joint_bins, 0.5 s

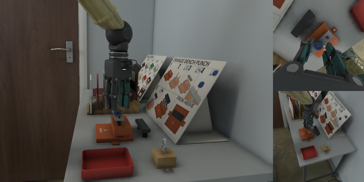R joints 146 -3 28 102 -18 -48 92, 697 40 110, 0 0 -100, -81 -58 0, 40. Torso joints 414. Camera 673 -664 287, 12 98 -18, 99 -11 3

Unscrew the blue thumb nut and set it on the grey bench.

125 127 127 130 128 133 127 38 128
